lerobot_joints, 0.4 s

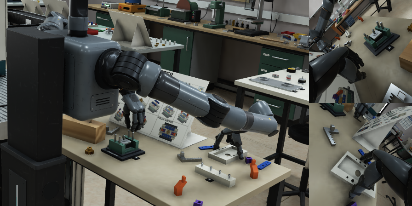R joints 48 48 -50 43 -69 77 79, 610 -270 21, 0 0 -100, -1 100 0, 96, tips 17 -13 122, 29 106 123, 6 107 124, -13 40 67. L joints 77 73 -98 126 107 -32 -44, 420 96 52, 0 0 -100, 9 100 0, 19, tips 17 -29 123, 25 -64 125, 6 -64 125, -13 -41 67. Torso joints 701. Base. Camera -892 -1221 734, 71 64 -29, 69 -72 8
{"right_j1.pos": 47.9, "right_j2.pos": 47.7, "right_j3.pos": -50.1, "right_j4.pos": 42.6, "right_j5.pos": -68.7, "right_j6.pos": 77.3, "right_j7.pos": 78.6, "right_grip.pos": 100, "right_thumb_x.pos": 16.6, "right_thumb_y.pos": -13.1, "right_thumb_z.pos": 121.8, "right_index_x.pos": 29.1, "right_index_y.pos": 106.0, "right_index_z.pos": 123.5, "right_middle_x.pos": 5.6, "right_middle_y.pos": 107.1, "right_middle_z.pos": 124.4, "right_ring_x.pos": -13.1, "right_ring_y.pos": 40.4, "right_ring_z.pos": 66.6, "left_j1.pos": 77.3, "left_j2.pos": 72.5, "left_j3.pos": -98.2, "left_j4.pos": 126.0, "left_j5.pos": 106.6, "left_j6.pos": -31.9, "left_j7.pos": -44.1, "left_grip.pos": 19, "left_thumb_x.pos": 16.9, "left_thumb_y.pos": -29.2, "left_thumb_z.pos": 123.3, "left_index_x.pos": 25.1, "left_index_y.pos": -64.0, "left_index_z.pos": 124.7, "left_middle_x.pos": 5.6, "left_middle_y.pos": -64.4, "left_middle_z.pos": 124.9, "left_ring_x.pos": -13.1, "left_ring_y.pos": -40.5, "left_ring_z.pos": 66.5, "t1.pos": 701.3, "forward.pos": 0.0, "left.pos": 0.0, "turn_left.pos": 0.0}

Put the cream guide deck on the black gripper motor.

{"right_j1.pos": 47.9, "right_j2.pos": 47.7, "right_j3.pos": -50.1, "right_j4.pos": 42.5, "right_j5.pos": -68.6, "right_j6.pos": 77.3, "right_j7.pos": 78.6, "right_grip.pos": 94, "right_thumb_x.pos": 16.6, "right_thumb_y.pos": -8.1, "right_thumb_z.pos": 122.8, "right_index_x.pos": 28.1, "right_index_y.pos": 97.0, "right_index_z.pos": 124.5, "right_middle_x.pos": 5.6, "right_middle_y.pos": 102.0, "right_middle_z.pos": 124.4, "right_ring_x.pos": -13.3, "right_ring_y.pos": 40.5, "right_ring_z.pos": 65.8, "left_j1.pos": 77.3, "left_j2.pos": 72.5, "left_j3.pos": -98.2, "left_j4.pos": 126.0, "left_j5.pos": 106.6, "left_j6.pos": -31.9, "left_j7.pos": -44.1, "left_grip.pos": 20, "left_thumb_x.pos": 17.0, "left_thumb_y.pos": -28.8, "left_thumb_z.pos": 123.1, "left_index_x.pos": 24.7, "left_index_y.pos": -64.6, "left_index_z.pos": 124.7, "left_middle_x.pos": 5.6, "left_middle_y.pos": -64.3, "left_middle_z.pos": 125.0, "left_ring_x.pos": -13.3, "left_ring_y.pos": -40.7, "left_ring_z.pos": 66.6, "t1.pos": 701.3, "forward.pos": 0.0, "left.pos": 0.0, "turn_left.pos": 0.0}
